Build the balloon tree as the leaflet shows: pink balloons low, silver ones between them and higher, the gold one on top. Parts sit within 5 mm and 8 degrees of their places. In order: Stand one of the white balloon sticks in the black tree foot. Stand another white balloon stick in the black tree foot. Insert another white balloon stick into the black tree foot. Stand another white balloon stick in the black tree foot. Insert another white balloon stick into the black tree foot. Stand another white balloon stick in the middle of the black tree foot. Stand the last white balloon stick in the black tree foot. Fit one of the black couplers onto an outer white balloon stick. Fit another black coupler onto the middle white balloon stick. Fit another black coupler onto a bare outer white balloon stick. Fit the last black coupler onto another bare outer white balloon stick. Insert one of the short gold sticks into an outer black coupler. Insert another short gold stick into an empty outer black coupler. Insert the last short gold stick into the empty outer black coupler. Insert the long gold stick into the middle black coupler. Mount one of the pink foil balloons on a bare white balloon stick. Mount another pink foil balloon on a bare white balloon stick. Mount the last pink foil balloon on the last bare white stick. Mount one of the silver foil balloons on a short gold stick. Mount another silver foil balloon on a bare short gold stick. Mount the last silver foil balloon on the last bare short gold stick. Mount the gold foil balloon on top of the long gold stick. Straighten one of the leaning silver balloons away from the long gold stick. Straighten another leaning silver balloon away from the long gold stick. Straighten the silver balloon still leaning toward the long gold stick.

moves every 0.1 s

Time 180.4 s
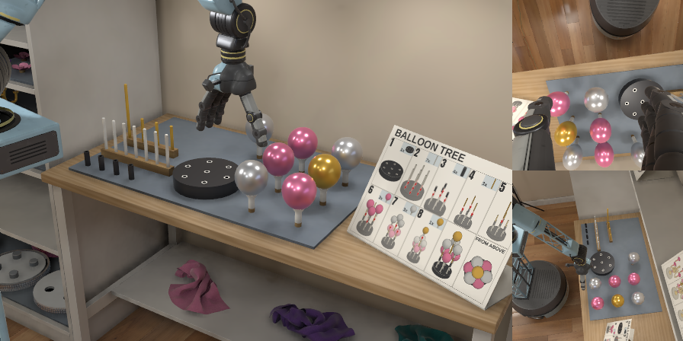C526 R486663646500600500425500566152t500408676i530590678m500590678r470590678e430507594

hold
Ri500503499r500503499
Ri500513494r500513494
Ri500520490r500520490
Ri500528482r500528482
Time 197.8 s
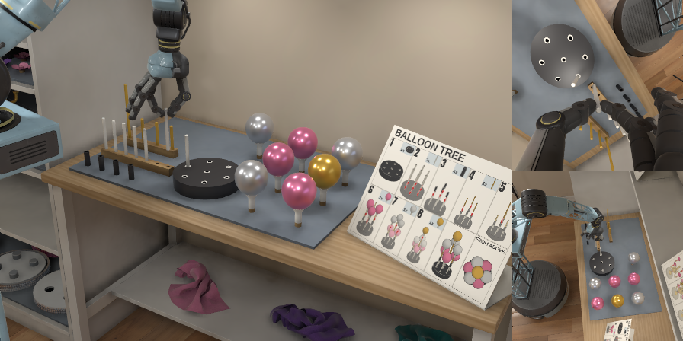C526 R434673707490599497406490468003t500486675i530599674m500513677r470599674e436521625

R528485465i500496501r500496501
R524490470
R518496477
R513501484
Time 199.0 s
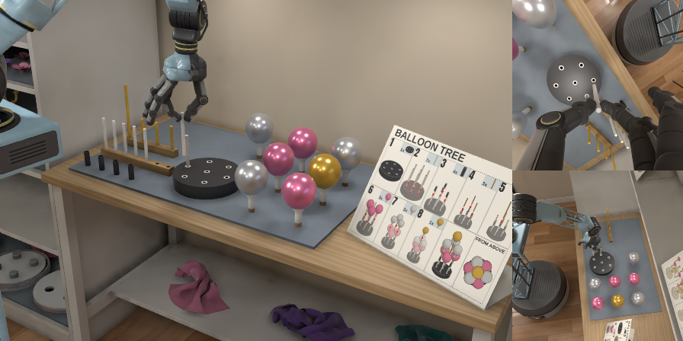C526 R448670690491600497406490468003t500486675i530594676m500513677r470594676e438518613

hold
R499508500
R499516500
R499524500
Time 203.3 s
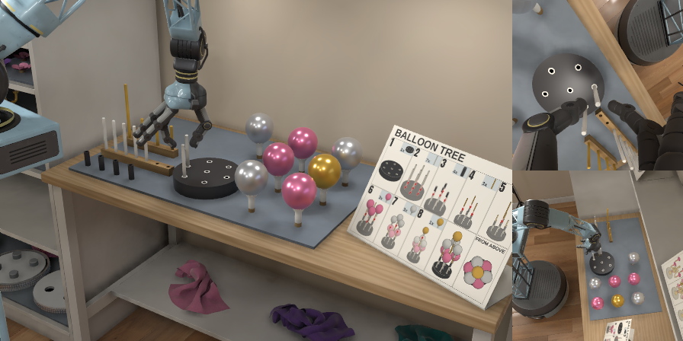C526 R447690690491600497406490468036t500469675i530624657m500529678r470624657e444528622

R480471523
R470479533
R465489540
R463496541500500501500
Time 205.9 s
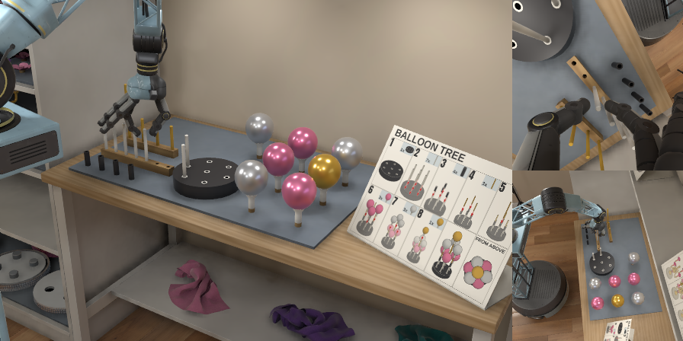C526 R414696725490599496406489468023t500476676i530625657m500522678r470625657e431539653

R500501499t500505500m500495500
Rt500505500m500495500
Rt500505500m500495500
Rt500505500m500495500
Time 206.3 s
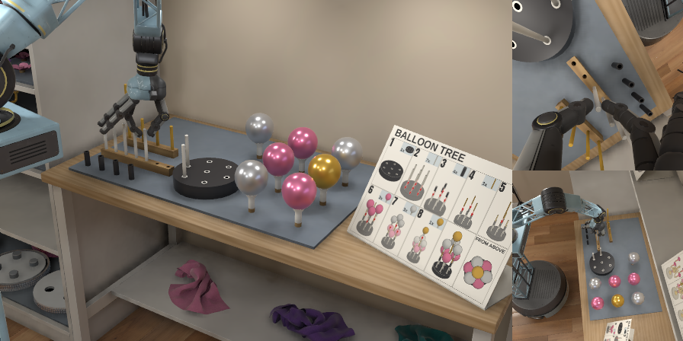C526 R414696725490599496406489468011t500481676i530625657m500516678r470625657e431539653

Rt500505500m500495500
Rt500505500m500495500
Rt500501499m500498499
R500499500t500508497i500496503m500487494r500496503
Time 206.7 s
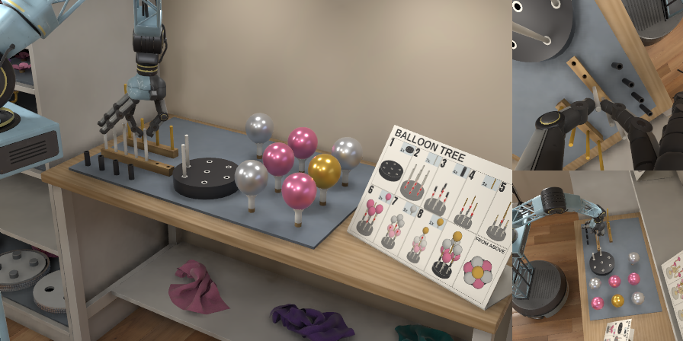C526 R414696725490599496406489468007t500484676i530625657m500514678r470625657e431539653

R500492500t500515493i500493506m500475487r500493506
R500484500t500521490i500493506m500468483r500493506
R500476500i500492506m500470483r500492506
R502472499i500492506m500470483r500492506
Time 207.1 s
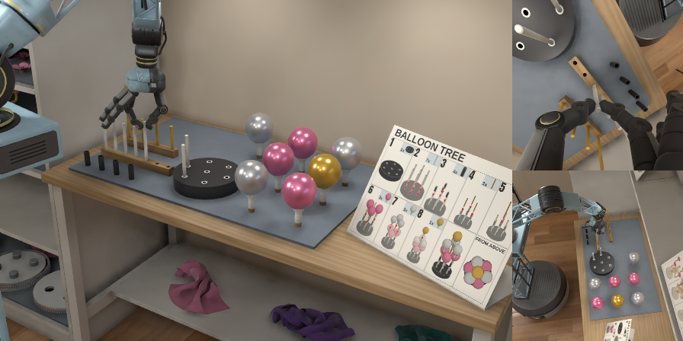C526 R414690725490599496406490468003t500485675i530617663m500512677r470617663e430535650

R512471497500503500500i500492506m500470484r500492506
R524471495500506500500i500492505r500492505
R537474492500508501500i500492505r500492505
R546476490500509501500i500492505r500492505
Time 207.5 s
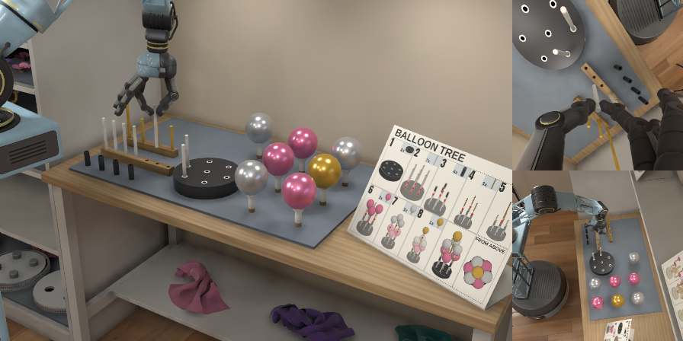C526 R425677723490599497403489476003t500485675i530606671m500512677r470606671e432529642

R550479489500509500500i500492505r500492505
R551481489500509500500
R551484489499509500500
R551487489500509500500
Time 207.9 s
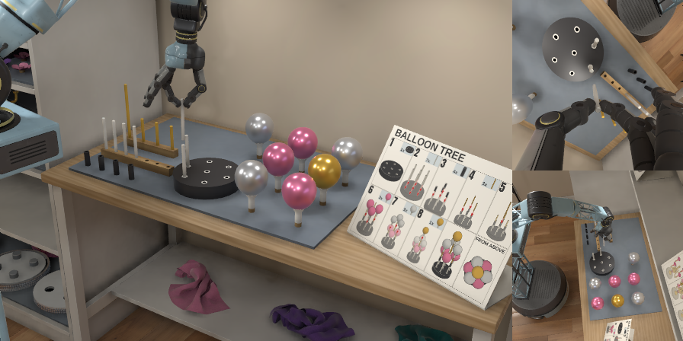C526 R444670719489599498401489488003t500485675i530600675m500512677r470600675e437527632

R545490490500509499500
R538493491500508499500
R528498494500506500500
R521503496500505500500
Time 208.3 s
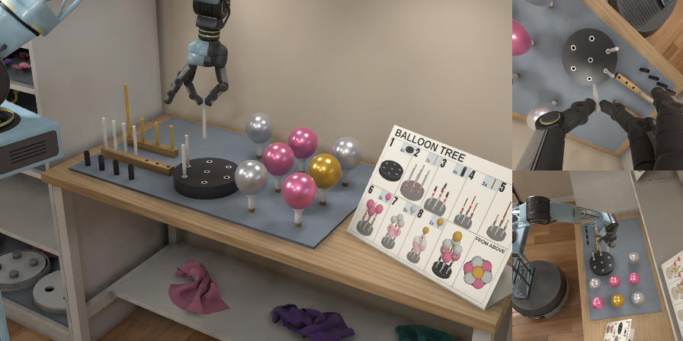C526 R461668716489599500401489500003t500485675i530599675m500512677r470599675e442529628

R511506498
R503508499500502499500
R500506500
hold
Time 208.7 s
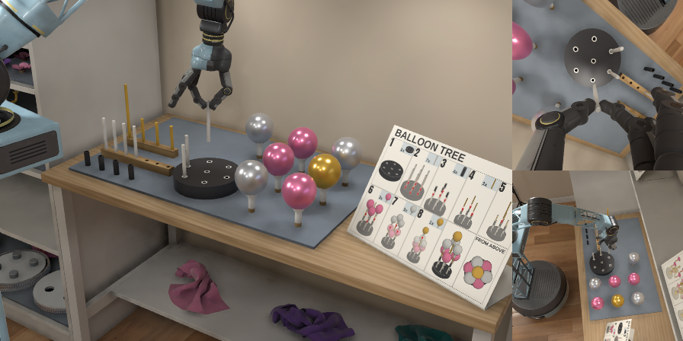C526 R463670716490599500401490502003t500485675i530599675m500512677r470599675e443530628

hold
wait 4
R499507500
R499516500499500500500
R499524501499500499500
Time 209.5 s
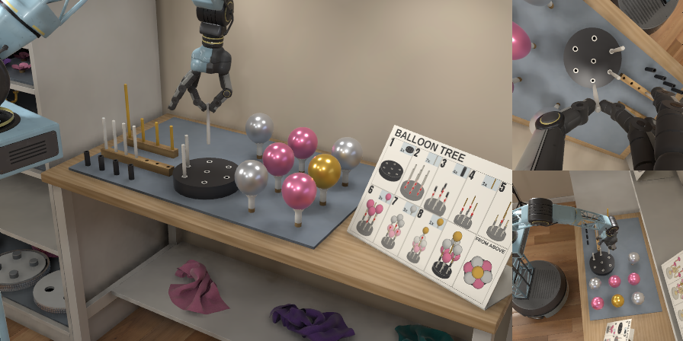C526 R463672716490599500401490502003t500485675i530599675m500512677r470599675e443532629

R499527501
R499526500
R500522500
R500516500
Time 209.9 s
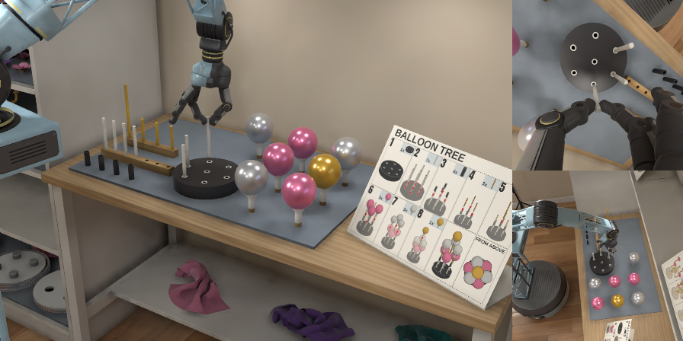C526 R463684716491600499400491502003t500485675i530599675m500512677r470599675e445537634

R499511500
R500508500
R500506500
R500506499
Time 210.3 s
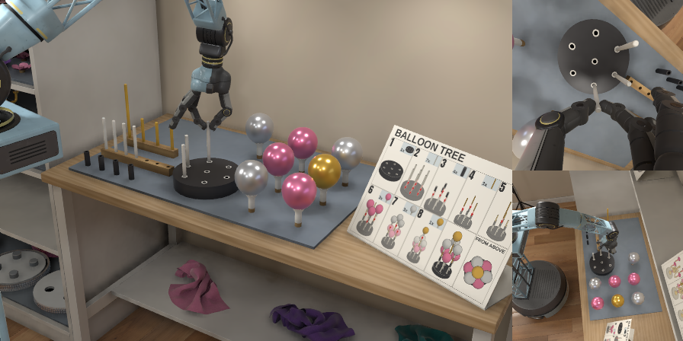C526 R463687716491600500400491502003t500486675i530599675m500512677r470599675e446539635

hold
R500505499499500500500
hold
hold
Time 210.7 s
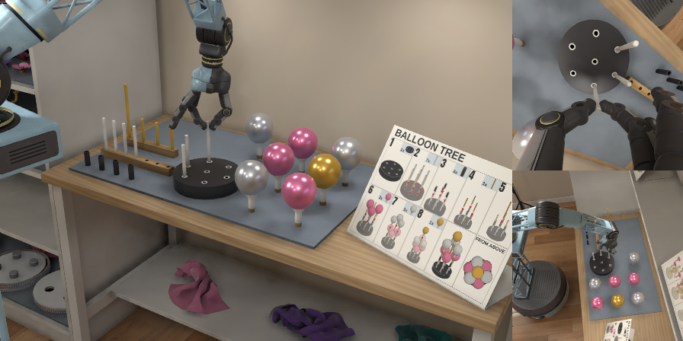C526 R463687716491600499400491502003t500486675i530599675m500512677r470599675e446539635

R500499499
R500493499500500500500
R500490500
R500489500
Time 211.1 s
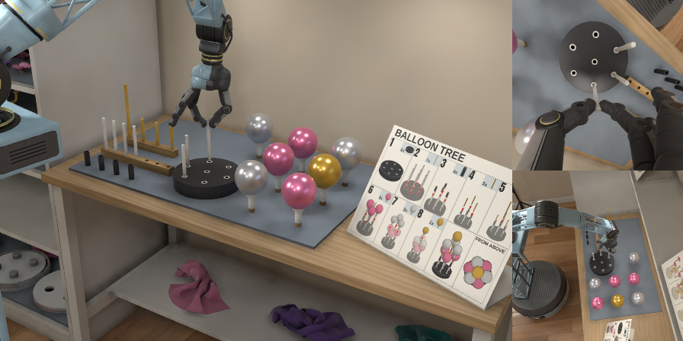C526 R463684716491600499400491502003t500485675i530599675m500512677r470599675e445538634

hold
hold
R500500500
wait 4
R500504499501500500500
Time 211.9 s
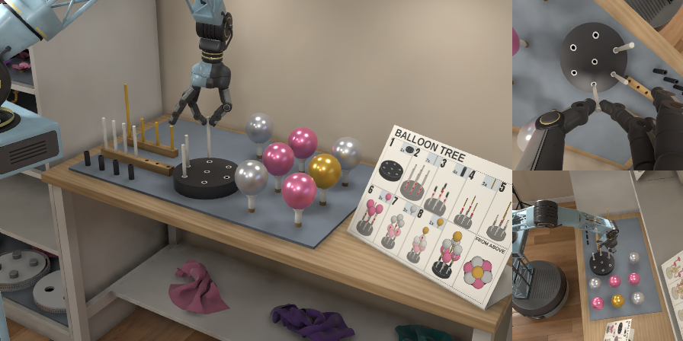C526 R463683716491600499400491502003t500485675i530599675m500512677r470599675e445537634

R501508499501500501500
R501510499
R501508500
R500506501
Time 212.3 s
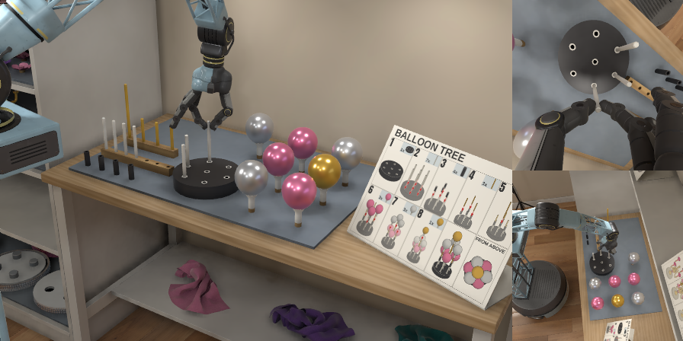C526 R463686716490599500401490502003t500485675i530599675m500512677r470599675e447539634

R499505500
R500504500
hold
hold
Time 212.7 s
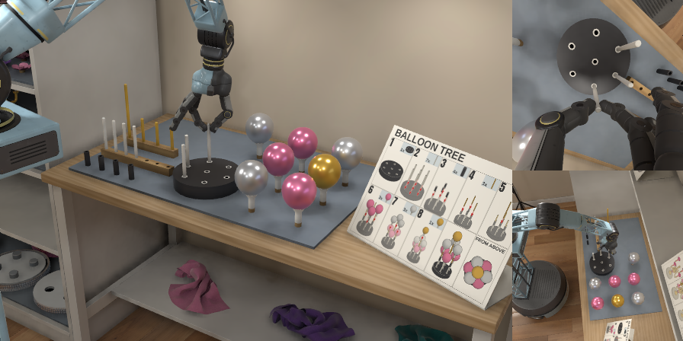C526 R463688716490600500401490502003t500485675i530599675m500512677r470599675e447540634

hold
R500505500
R500510500
R500513500
R500512500
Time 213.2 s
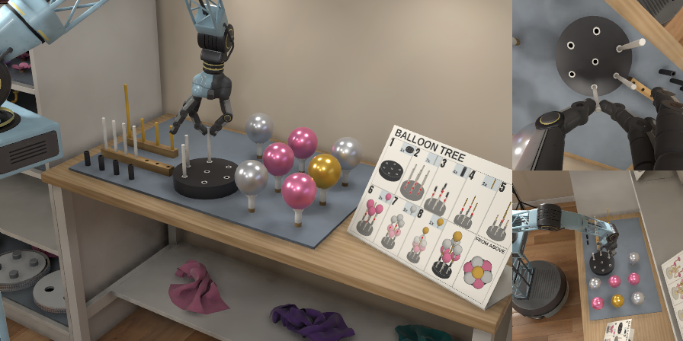C526 R463691716490599500401490502003t500485675i530599675m500512677r470599675e448542636

R500509499
R500506499
R500503500
hold
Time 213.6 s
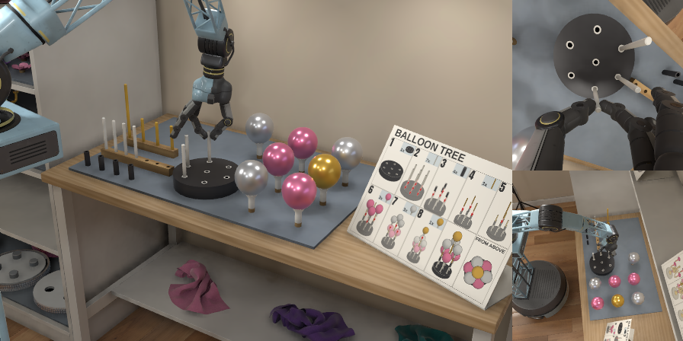C526 R463694716490600500401490502003t500485675i530599675m500512677r470599675e448544636

hold
Rt500510496m500484493
Rt500499500m500499500
Rm500501500
Rt500499500
hold
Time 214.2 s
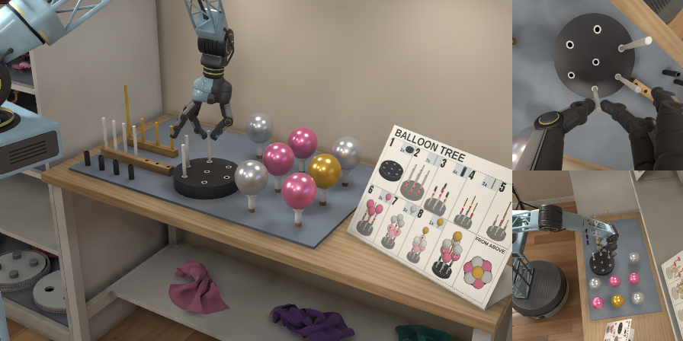C526 R463694716490600500401490502007t500484675i530599675m500514678r470599675e448544636

Rt500499500m500500499
Rt500495500i500502499m500504500r500502499
Rt500489500i500513492m500510500r500513492
Rt500486500i500519488m500513500r500519488
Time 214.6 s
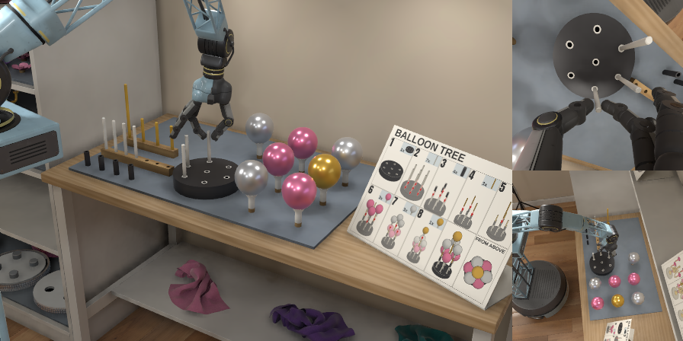C526 R463694716490600500401490502014t500480675i530602673m500518678r470602673e448544637

Ri500518487m500511500r500518487
Rt500494500i500512491r500512491
Ri500508493r500508493
Ri500506495r500506495
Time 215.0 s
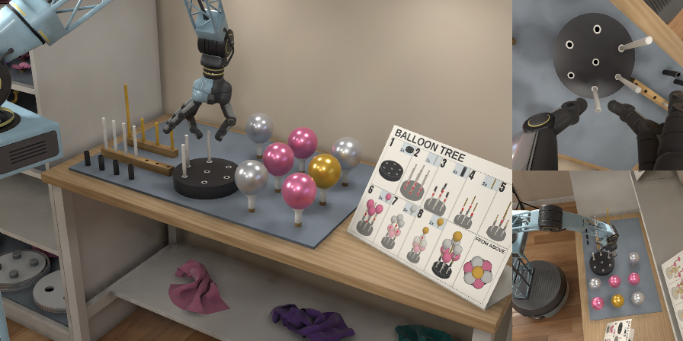C526 R463694716490600500401490502035t500470675i530621660m500528678r470621660e448544637

hold
R500496500
R500488500
R497476500500499500500
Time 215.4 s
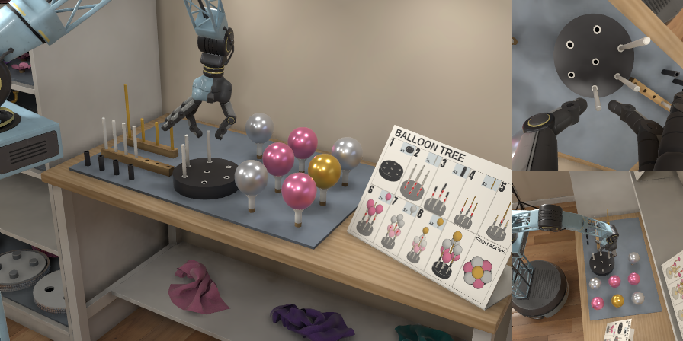C526 R463692716490600500401490502036t500470675i530625657m500529678r470625657e448543636

R493466501500498500500
R482463505500496500500
R466468510500493500500
R454478513500492501500
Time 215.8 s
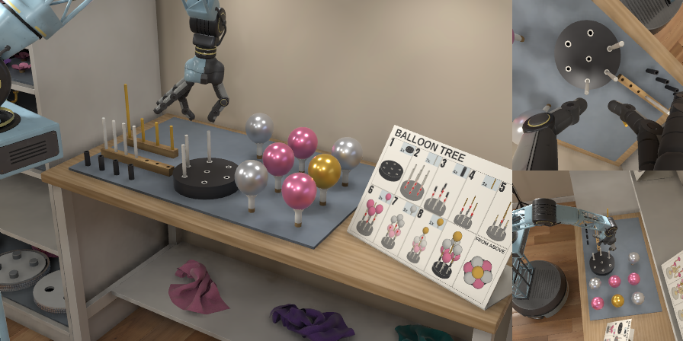C526 R458680717490600500400490498036t500469675i530625657m500529678r470625657e442533633

R448487515500492501500
R446496515499492501500
R445503515499491500500
R446507515500491500500
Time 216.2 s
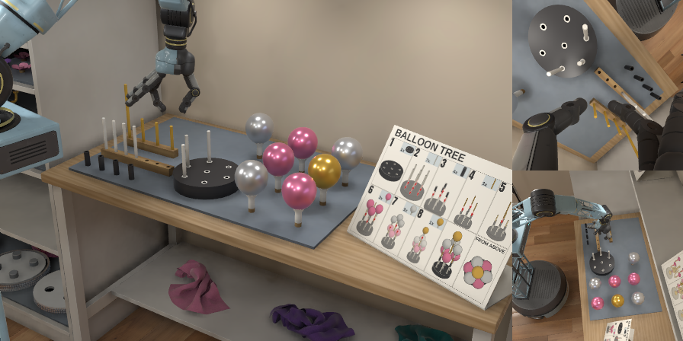C526 R434676723490599498402490484036t500469675i530625657m500529678r470625657e434529639

R447510514500492500500
R451512514500492501500
R456514512500493501500
R465514510500494501500
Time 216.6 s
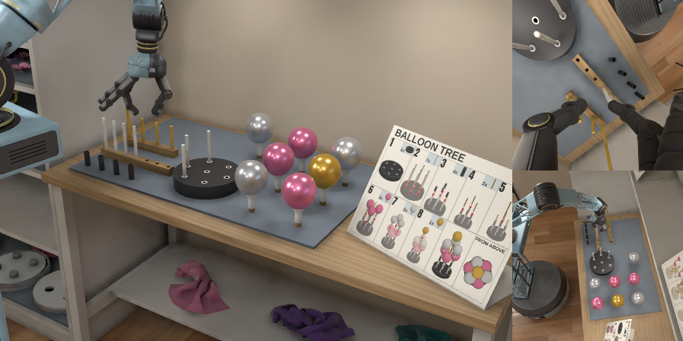C526 R413681728490599497404490473036t500469675i530625657m500529678r470625657e427531648

R474513507500494500500
R484512505500496500500
R493511502
R499508500
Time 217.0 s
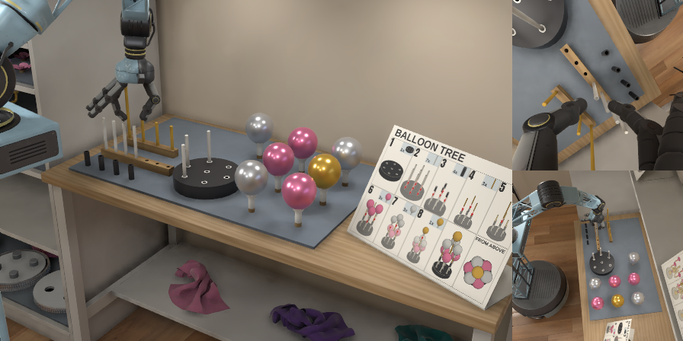C526 R405686730491599496406490468036t500470675i530625657m500529678r470625657e425534654

R500503499
hold
hold
hold
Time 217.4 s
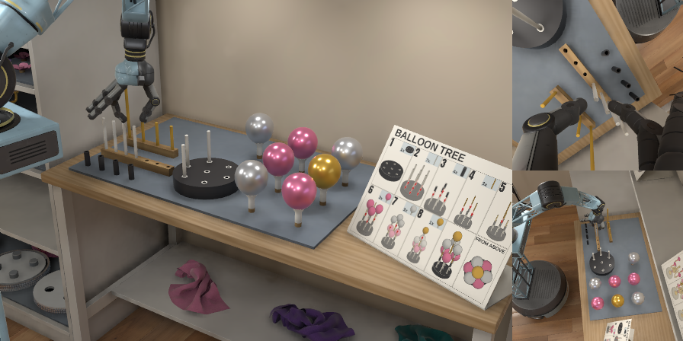C526 R405687730490599496406490468036t500470675i530625657m500529678r470625657e425534654

hold
R500507500t500502500m500498500
R500514500t500504500m500496500
R500519500
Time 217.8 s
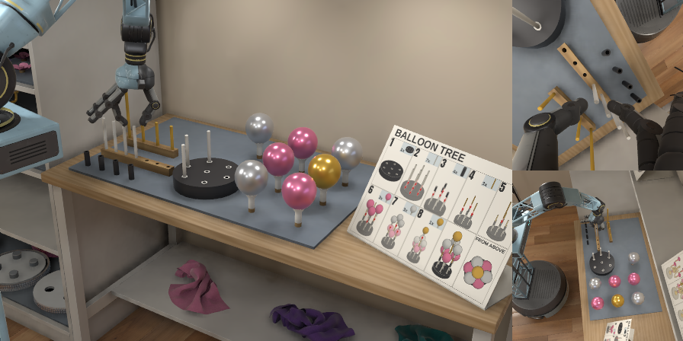C526 R405691730490599496406489468031t500472675i530625657m500526678r470625657e426536655

R500518500501499500500t500504500m500496500
R500514500t500504501m500496501
R500508500m500496501
R500504500t500504500m500496500
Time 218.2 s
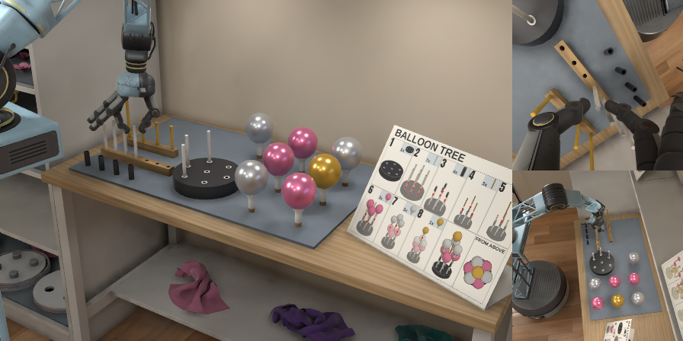C526 R405696730490599497406490467023t500475676i530625657m500522678r470625657e426539658

Rt500505500m500494500
Rt500505500m500494500
Rt500505500m500495500
Rt500505500m500494500
